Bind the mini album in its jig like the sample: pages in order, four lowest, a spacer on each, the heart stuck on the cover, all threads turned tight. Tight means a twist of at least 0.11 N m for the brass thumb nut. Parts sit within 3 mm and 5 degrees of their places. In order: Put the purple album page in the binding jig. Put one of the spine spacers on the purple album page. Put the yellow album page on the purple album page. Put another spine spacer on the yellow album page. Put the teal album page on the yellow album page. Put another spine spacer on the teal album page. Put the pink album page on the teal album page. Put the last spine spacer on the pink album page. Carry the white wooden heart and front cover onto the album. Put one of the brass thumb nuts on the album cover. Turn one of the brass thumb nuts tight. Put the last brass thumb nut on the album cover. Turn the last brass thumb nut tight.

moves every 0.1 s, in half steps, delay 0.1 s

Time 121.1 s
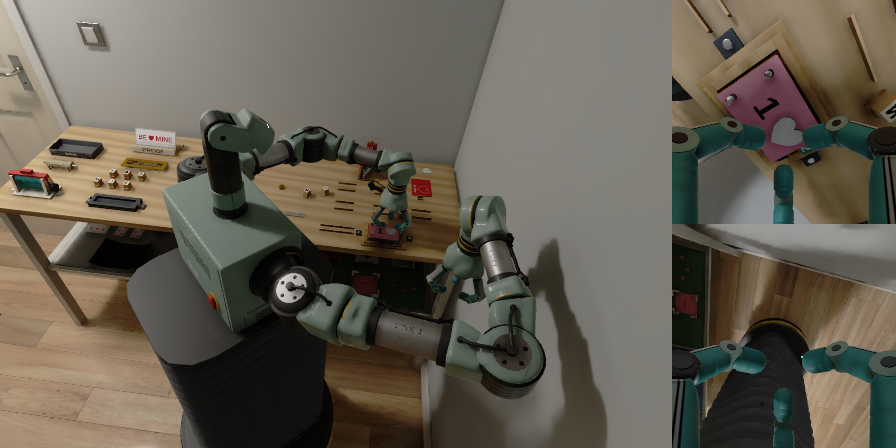C544 R578691394500600501461501408036t500474633i523513633m477513633e572645324 L556735493500600500515500599036t500526632i522487632m478487633e488672511

L470494507500496500500
L439488515500490500500
L400482529500480500500
L374480538500472500500
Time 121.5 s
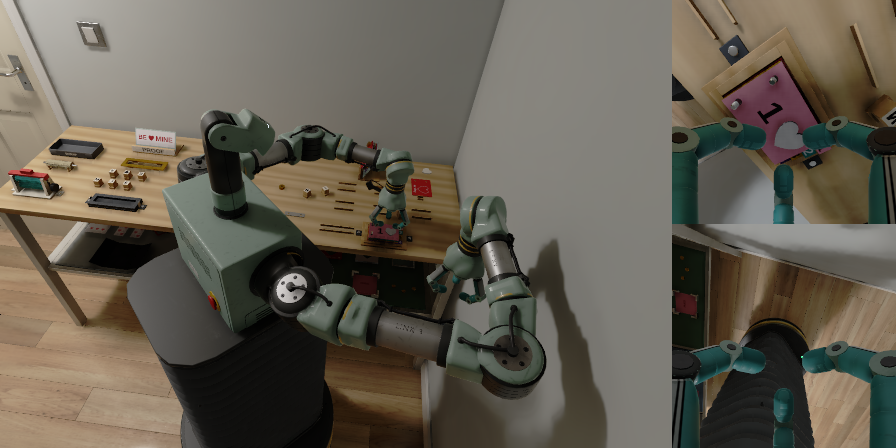C544 R578692393500600501461501408036t500474633i523513633m477513633e572645324 L553734494500600500514500599036t500526632i522487632m478487633e485672513

L359480544500466500500
L354484545500460500500
L353488543498456501500
L355494542498452501500
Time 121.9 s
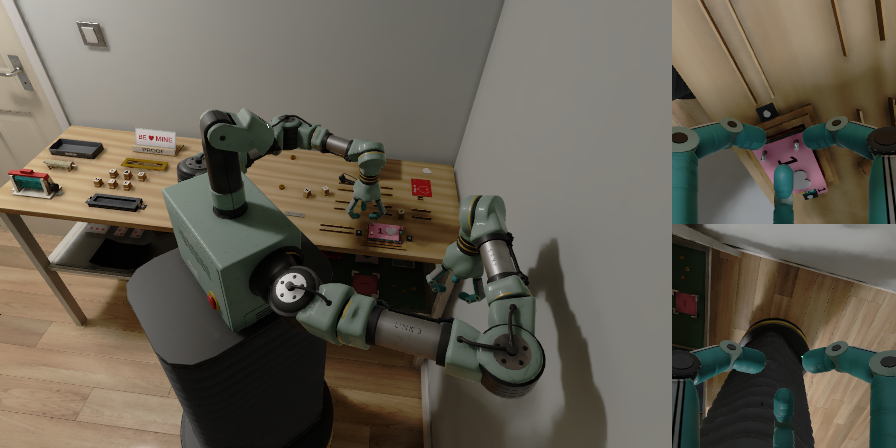C544 R578691394500600501461501408036t500474633i523513633m477513633e572645324 L532731500501600500496500600036t500526632i522487632m478487633e466672527

L355500542498448501500
L353506543500442500500
L353514543500438500500
L353518543500434500500
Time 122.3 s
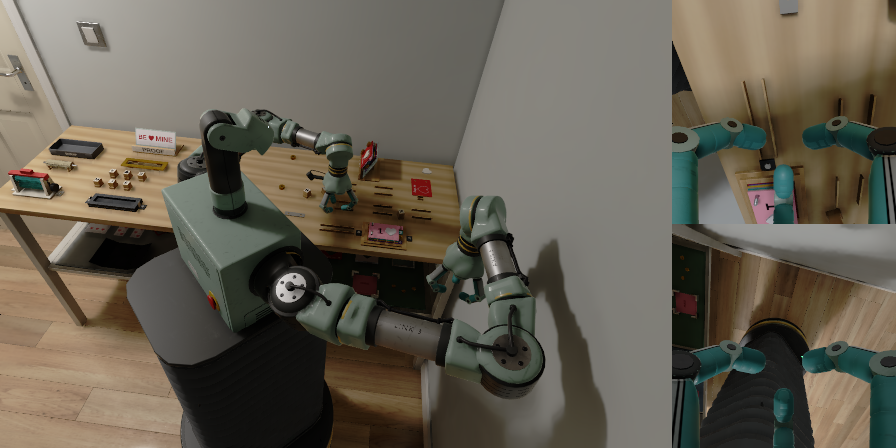C544 R578691393500600501461501408036t500474633i523513633m477513633e572645324 L509731507501600500467500595036t500526632i522487632m478487633e443674535

L356524541498430501500
L364528540498428501500
L392536532500438503500
L427542522501454502500
